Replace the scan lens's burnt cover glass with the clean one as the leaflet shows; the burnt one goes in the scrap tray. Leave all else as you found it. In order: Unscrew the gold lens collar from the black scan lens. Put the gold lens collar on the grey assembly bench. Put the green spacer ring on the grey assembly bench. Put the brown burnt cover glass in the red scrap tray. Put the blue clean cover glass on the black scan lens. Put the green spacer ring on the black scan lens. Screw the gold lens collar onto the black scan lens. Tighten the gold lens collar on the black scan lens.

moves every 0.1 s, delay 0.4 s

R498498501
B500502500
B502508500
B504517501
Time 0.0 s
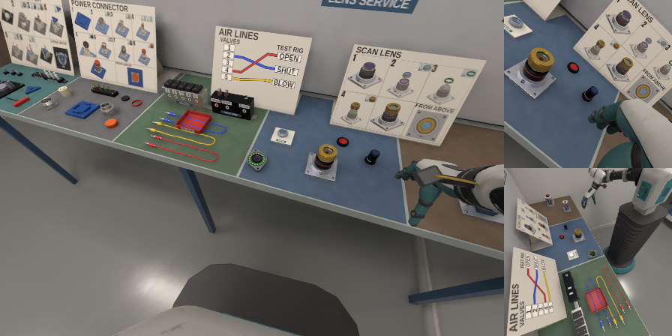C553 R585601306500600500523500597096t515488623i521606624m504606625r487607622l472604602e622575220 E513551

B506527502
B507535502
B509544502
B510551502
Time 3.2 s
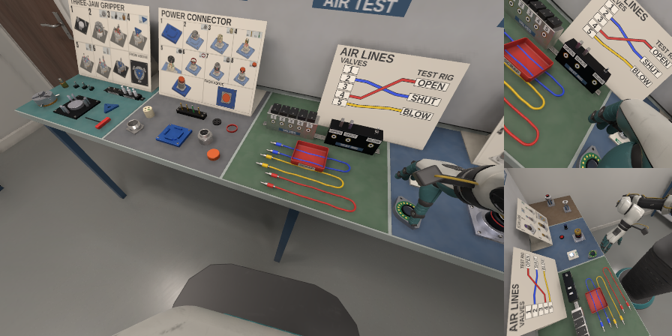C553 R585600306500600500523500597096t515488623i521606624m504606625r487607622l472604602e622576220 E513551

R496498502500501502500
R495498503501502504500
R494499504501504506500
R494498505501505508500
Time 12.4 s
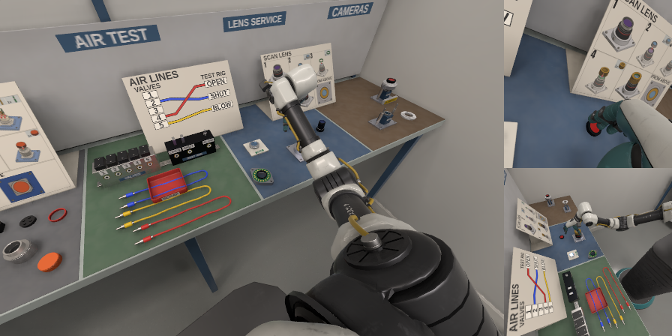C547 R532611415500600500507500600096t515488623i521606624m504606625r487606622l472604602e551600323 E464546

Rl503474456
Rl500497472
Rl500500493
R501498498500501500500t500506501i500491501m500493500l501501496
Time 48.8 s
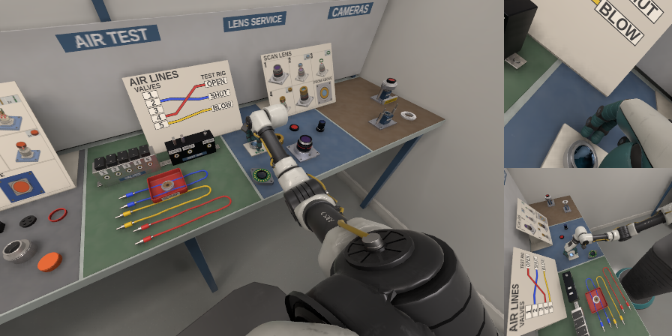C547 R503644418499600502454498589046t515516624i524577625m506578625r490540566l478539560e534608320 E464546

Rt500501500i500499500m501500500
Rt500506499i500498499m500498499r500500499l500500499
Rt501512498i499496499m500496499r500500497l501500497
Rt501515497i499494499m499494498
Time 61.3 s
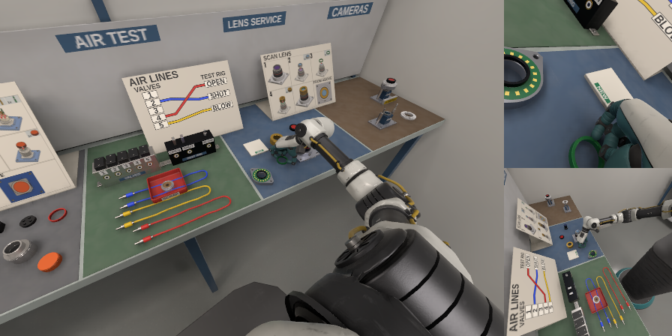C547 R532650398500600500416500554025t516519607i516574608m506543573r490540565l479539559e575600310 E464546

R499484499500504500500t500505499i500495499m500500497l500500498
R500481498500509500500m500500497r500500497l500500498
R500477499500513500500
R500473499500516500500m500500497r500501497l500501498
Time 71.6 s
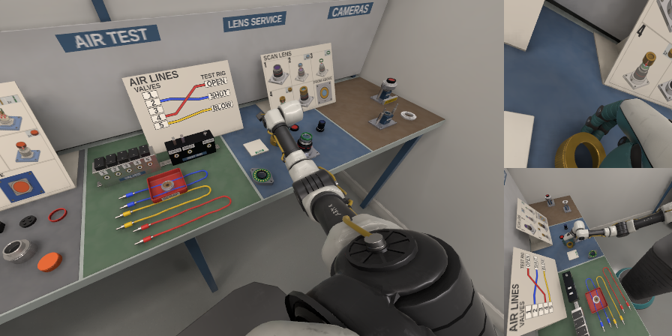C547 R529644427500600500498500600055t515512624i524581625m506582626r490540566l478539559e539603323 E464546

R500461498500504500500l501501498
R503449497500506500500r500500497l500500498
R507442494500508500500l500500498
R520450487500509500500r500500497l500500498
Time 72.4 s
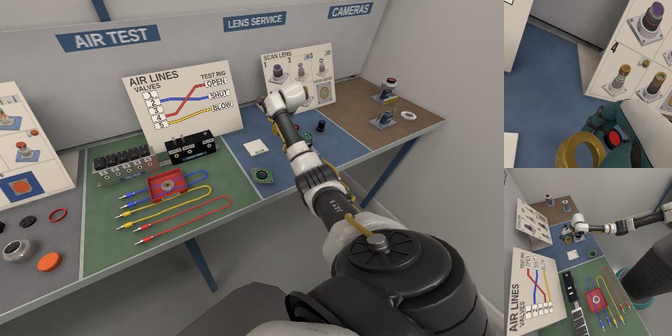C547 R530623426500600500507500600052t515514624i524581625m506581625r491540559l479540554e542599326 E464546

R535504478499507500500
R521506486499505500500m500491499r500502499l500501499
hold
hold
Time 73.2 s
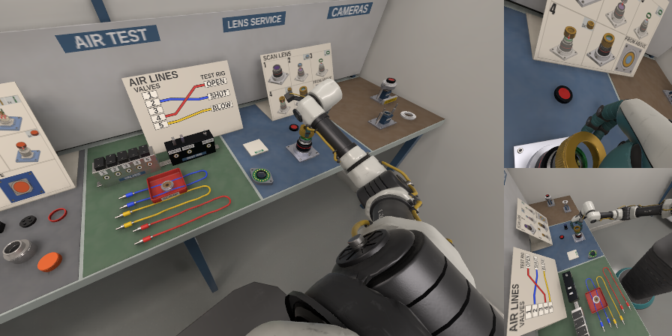C547 R555620412500600500524500597052t515514624i524581625m506581625r490542556l478542551e575594315 E464546

R500502498
R500509498
R500513498
R500513498
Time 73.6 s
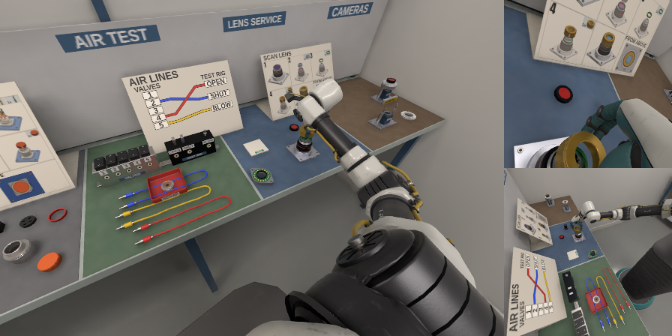C547 R555620412500600500524500597052t515514624i524581625m506581625r490543556l478542551e576594314 E464546

R500509499
R500507498500501500500
R499503499500507500500
R499500499500519500500
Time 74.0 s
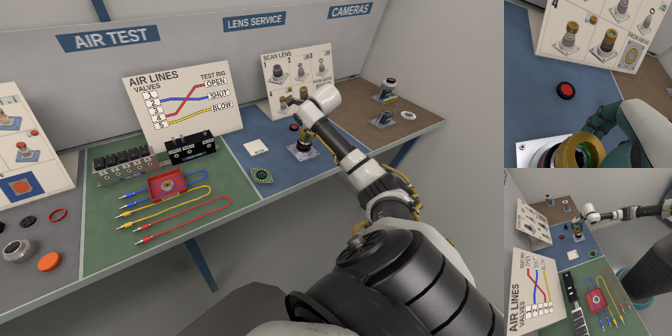C547 R555624412500600500524500597052t515514624i524581625m506581625r490543556l478542551e576596313 E464546

R499498499500534500500
R499499499500546500500
R499498499500552500500
R499498499500554500500
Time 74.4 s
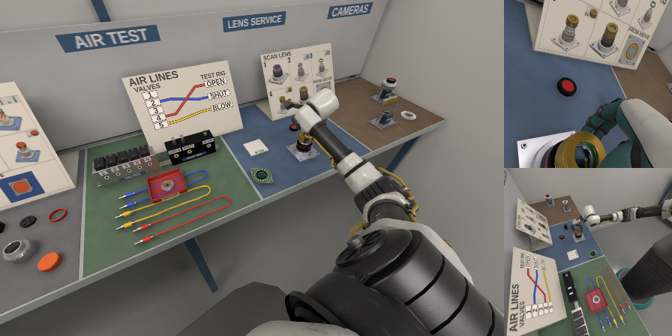C547 R555627412500600500533500594052t515514624i524581625m506581625r490543556l478542551e571599314 E464546

R499498498500545499500
R499498498499526499500
hold
Rt503518497
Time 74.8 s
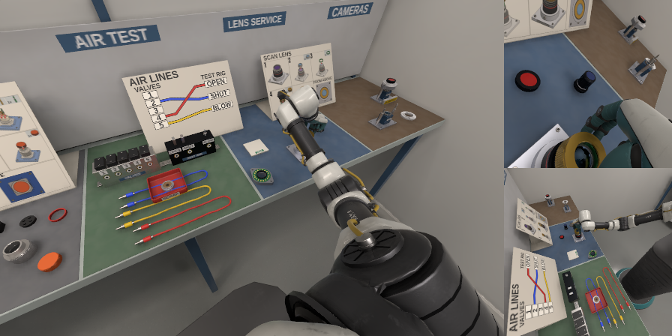C547 R555627412499600500583501556052t515513624i524580625m506581625r490543556l478542551e549603321 E464546

hold
Rt502514499i499493500m500494499
R503498500500497500500t500505500i500498500m500498500
R506498504500495500500t499499500i500501500m500501500
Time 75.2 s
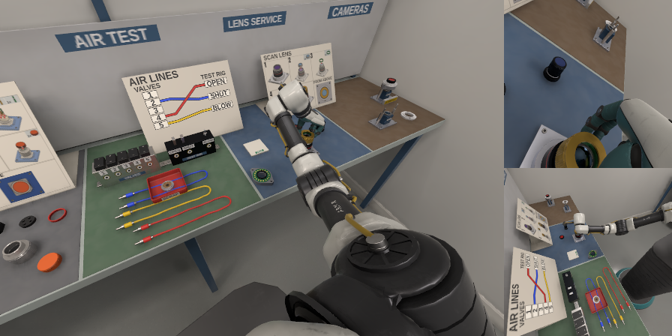C547 R555627412500600500593500536052t515514624i524581625m506581625r490543556l478542551e541600325 E464546

R509498514501493500500t499497500i500503500m500503500
R511498523501493500500t499497500i500505500m500506500
R515498526501493500500m500504500
R520498522500493500500t501507500
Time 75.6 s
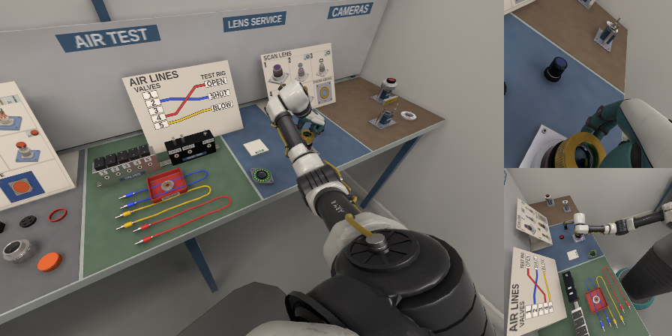C547 R556627412500600499592500539055t515511624i524580625m506581626r490543556l478542551e542600325 E464546

R526498512500493499500t498510500
R529498501501493499500t494512500
R526498488501493499500t490511500
R521499478500493499500t489507500
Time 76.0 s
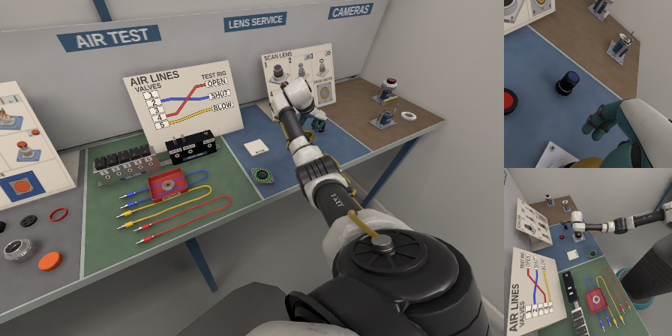C547 R560627421499600500588501547070t520500624i524585625m506586626r490543556l478542551e540593329 E464546

R508500472500492500500t486499500
R495500472500491500500t486491499
R482500478500491500500t490488499
R474500486499492500500t494486500
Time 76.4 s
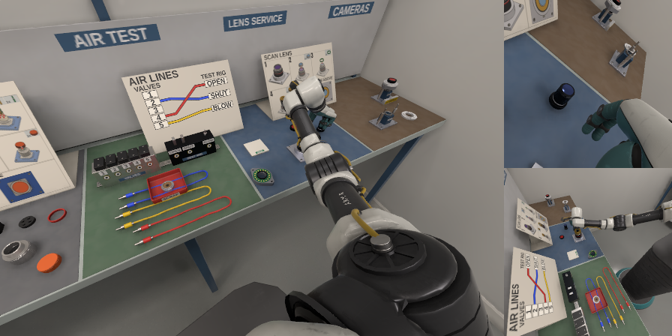C548 R569626420500600500584500554050t522520624i524585625m506586626r490543556l478542551e549595326 E464546

R470500497499492500500t500487500
R471499507500492500500t505490501
R478499518500493500500t508494501
R486498524500493500500t512499501
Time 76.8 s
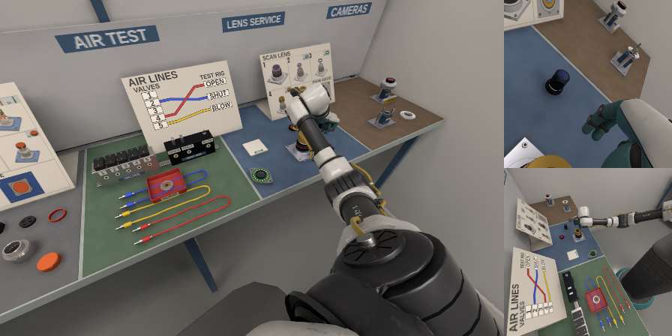C547 R565627413500600500578500562057t504514622i524585625m506586626r490543556l478542551e558601320 E464546

R497498527501493500500t514504501
R508499527501493500500t512509501
R519499520501494500500t504511500
R525499510501493500500t498511500
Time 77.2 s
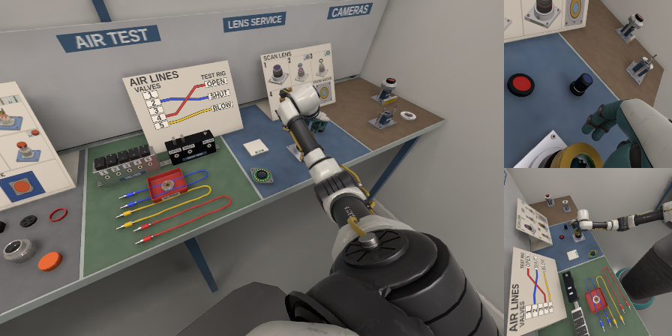C547 R557627418500600499572501570073t507497623i524585625m506586626r490543556l478542551e550601324 E464546

R527498497501493499500t495510500
R525498486501492499500t489507500
R516499476500492499500t486500500
R505500471500492499500t485492500
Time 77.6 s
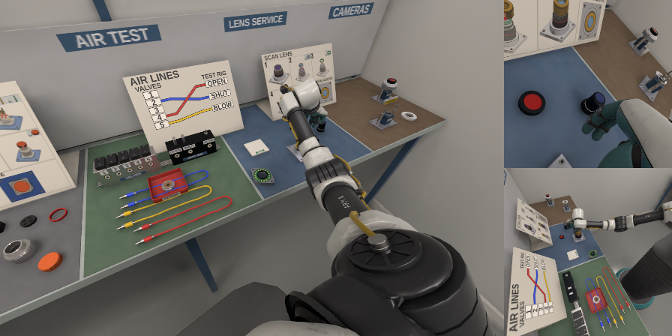C547 R561627425499600500566501575065t527506623i524585625m506586626r490543556l478542551e548595326 E464546

R490500472500492500500t489486501
R479500477500492500500t494483501
R471500488500492501500t500483501
R470500498500492500500t505488500
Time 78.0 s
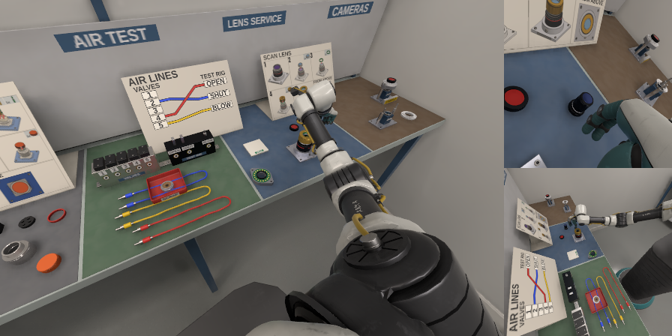C547 R567627420500600500559500581048t514523622i524585625m506586626r490543556l478542551e561598320 E464546

R473500510500493500500t508493500
R478499518500493500500t510499501
R487499525500493501500t511504501
R498499528500493500500t508509501
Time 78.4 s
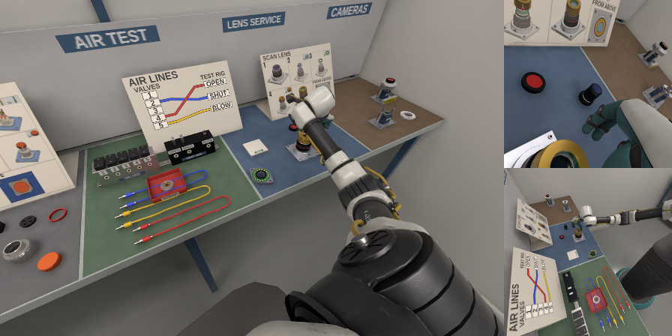C547 R560627415500600500551500586065t505505623i524585625m506586626r490543556l478542551e566600317 E464546

R510499524500493500500t503511500
R519499517501493499500t497511500
R526498505501493499500t494510500
R528498494501492499500t492507500
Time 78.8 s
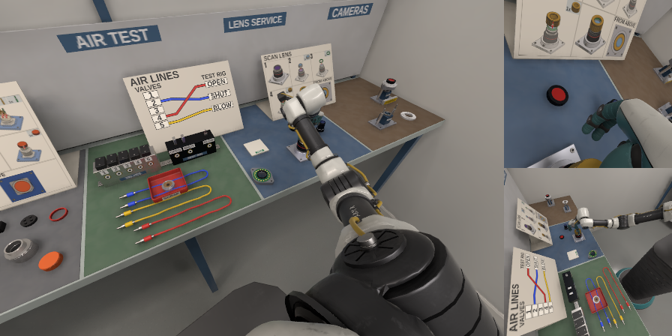C547 R554627423499600499542501591072t521499624i524585625m506586626r490543556l478542551e554599323 E464546

R524499483501492499500t489501500
R515500475501492500500t487492500
R501500470500492500500t485485501
R487501471500492500500t490482501
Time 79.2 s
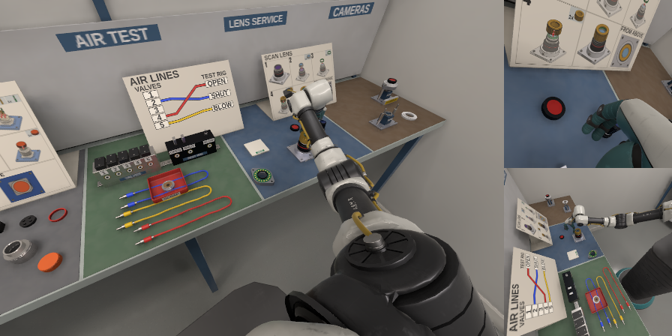C548 R561627427500600500534501594052t527519623i524585625m506586626r490543556l478542551e557595324 E464546

R476501479500492500500t496482500
R471500489500492500500t502487500
R470499501499492501500t506492500
R473499511500493501500t509498501
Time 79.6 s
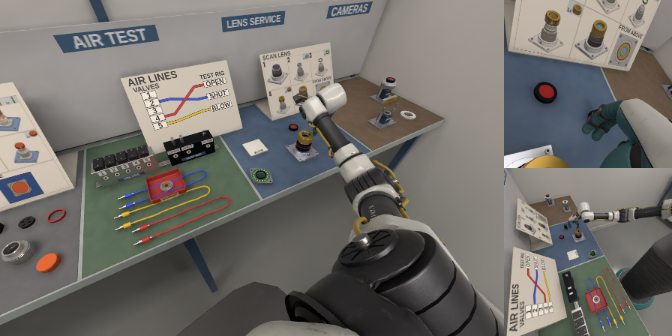C547 R563627420500600500526500597053t509518623i524585625m506586626r490543556l478542551e568596318 E464546

R480498520500493501500t511504501
R488498526501493500500t510510501
R501499527501493499500t504514500
R512499523501493499500t496512500
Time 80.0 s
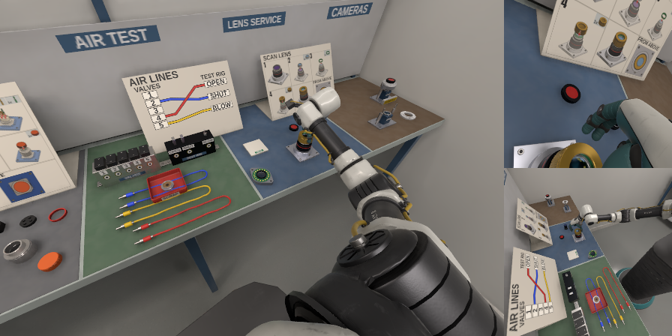C547 R553627417500600499515501599074t507496622i524585625m506586626r490543556l478542551e568598317 E464546

R522499513500493499500
R527499502501492499500t489504500
R527499490501492499500t486499500
R523500480500492499500t484493500
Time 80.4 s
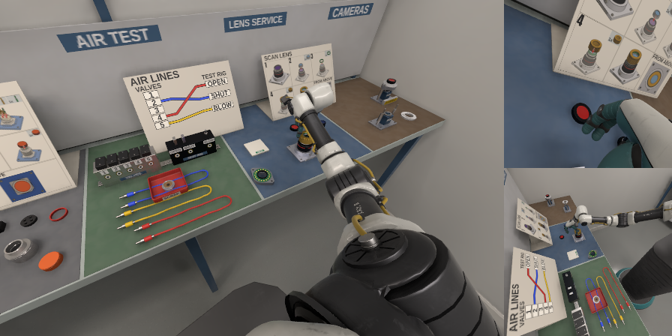C547 R552627426499600500506500600064t526506623i524585625m506586626r490543556l478542551e558596323 E464546

R514501472500492499500t481486501
R505503468500492499500t481477501
R489504470499492500500t489472501
R479503475499492501500t497471501
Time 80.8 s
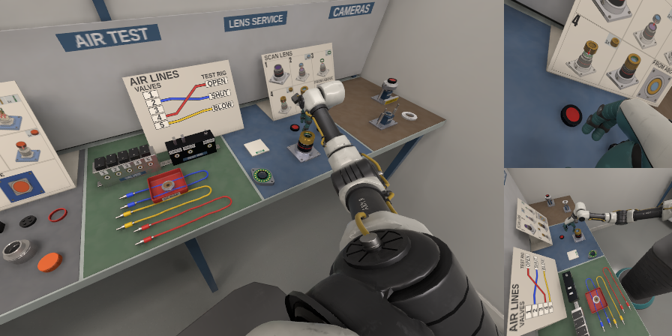C547 R558626426499600500498500600045t526525622i524585625m506586626r490543556l478542551e562594323 E464546

R481499480500492501500t504483499
R492498483500493500500t507493500
R500498488500495500500t508504502r500498502l500499501
Rt507509503r500498506l501498505
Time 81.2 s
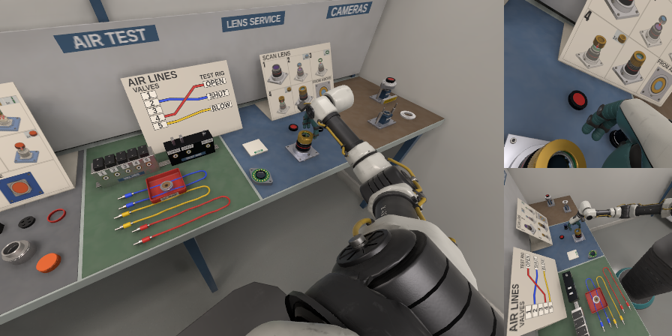C547 R556628417500600500488500599067t503504622i524585625m506586626r490543556l478542551e577592315 E464546

Rt505510502r500500505l500499504
Rr500499503l500499503
Rr500500502l500500502
Rt501505500i500495500m500495500r500499505l501499504
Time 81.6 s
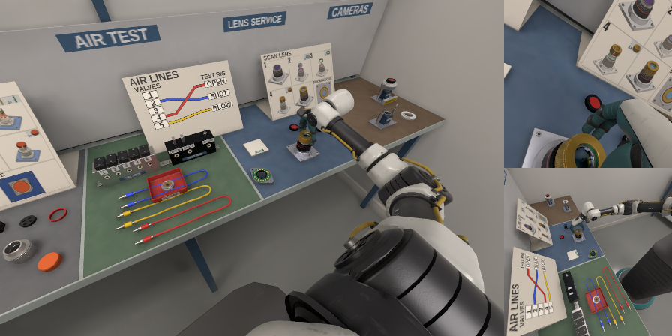C547 R555628412500600500481500598069t512502623i524585625m506586626r490541558l478541552e585587311 E464546

Rt501505500l501499504
Rt500505500i500495500m500495500
Rt500505500i500495500m500495500
Rt500505500i500497500m500497499
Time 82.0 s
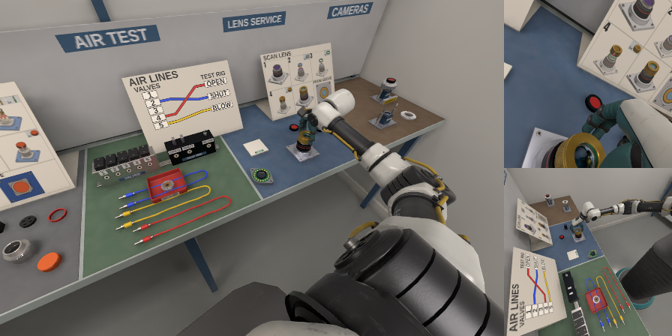C547 R555627412500600500481500598063t514508624i524585625m506586626r490541562l478540556e585587311 E464546

Rt501517498i499492499m500492498r500500498l500501498
Rt502527495i499488498m500488496r500500497l501500497
Rt502529494i498486498m500486497
R500498498500504500500t502530494i498485498m500485497r500500497l501500497
R500498499500510500500r500500497
R500498499500516500500l500500498
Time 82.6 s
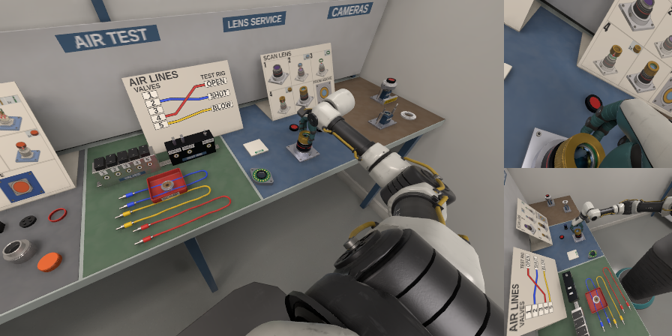C547 R555627412500600500481500598052t515513624i524580625m506581625r490540564l479539558e585587311 E464546

R500498499500519500500i498485498m499484496r500500497l500500498
R500498499500520500500t507530494m499484496l500500498
R501499499500519499500
R501498498500517499500t510530494r500501498l500501498
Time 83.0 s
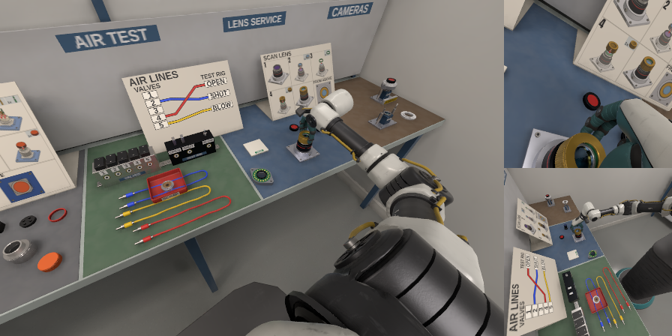C547 R555627412500600500491500600051t512514624i525579625m507581625r490540561l479539555e584589311 E464546

R501498498500513499500
R500498499500500500500t515530494
Rt518530494r499501499l500501499
hold
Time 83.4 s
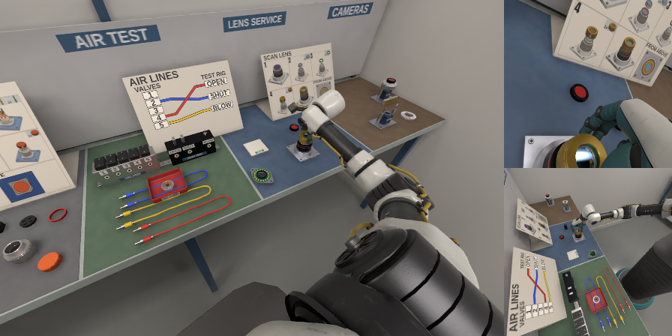C547 R555627412500600500514500599050t507514624i526578625m507581625r490540559l479539553e578595312 E464546

hold
Rt517531493i495485497r500501499l500501499
Rt515530494i496486498
Rt509514499i498493499m499493499
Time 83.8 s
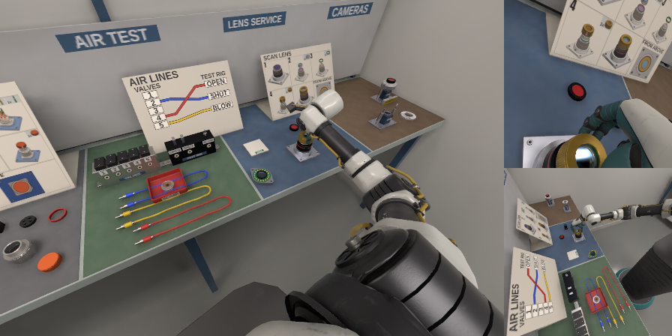C547 R555627412500600500512500599050t509514624i526578625m507580625r490541557l478541551e578595312 E464546

Rt500499500i501500500m500501500r500499501l500499501
Rt500498500i500503500m500502500
Rt500496500i500505500m500504500
Rt502489500i499511500m500511500r500499502l501500501
Rt505490500i498510500m500509500r500500504l500500501
Rt505495500i498506500m500504500r500499503l501499505
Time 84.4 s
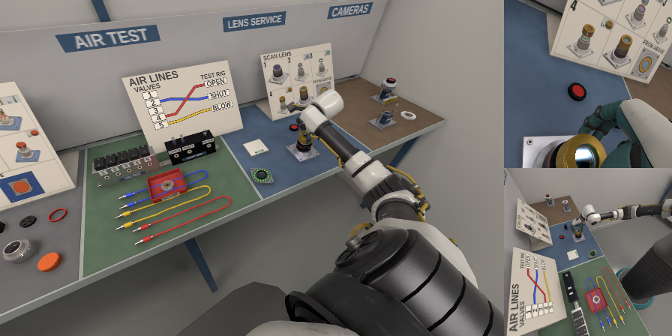C547 R555627412500600500513500599054t508512624i527580626m506582625r490541557l478541551e578595312 E464546

Rt504500500i498501500r500501505l500499504
R500491499t502502500
R500480499500499500500r500500504l500500502
R507465504500494500500r500500502
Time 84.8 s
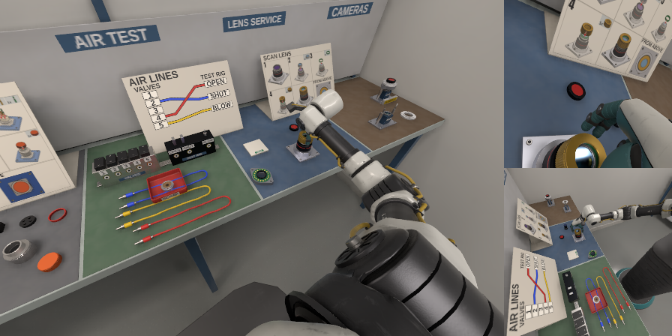C547 R555627412500600500514500599073t513502624i525590626m506591626r490541560l478540553e578595312 E464546

R515455510500488500500r500500502l501500502
R522453515500483500500r500500501
R522459515500481500500
R516472510501485500500l500500501
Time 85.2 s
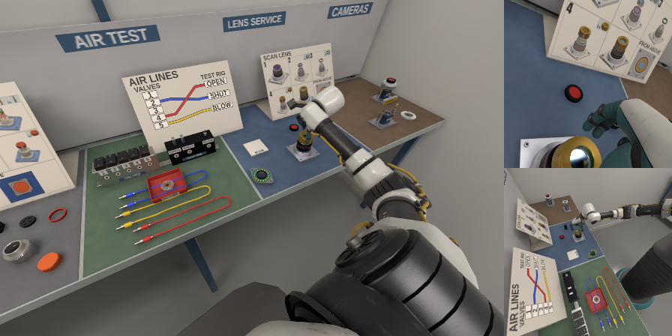C547 R555622413500600500511500599071t514504624i524590626m506590626r490541565l478540557e580592313 E464546

R507485504
hold
Rl500499501
hold
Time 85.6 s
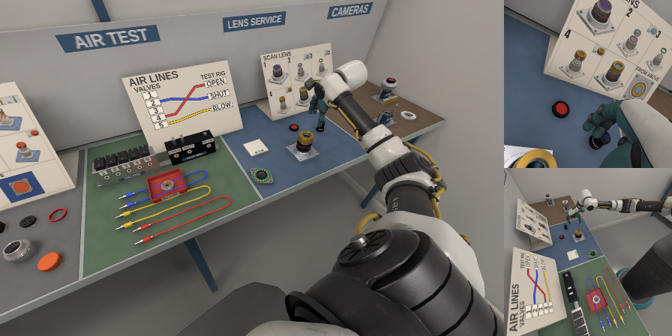C547 R563607418499600500489500599071t514504624i524590626m506590626r490541566l479540558e581581318 E464546

hold
hold
hold
hold
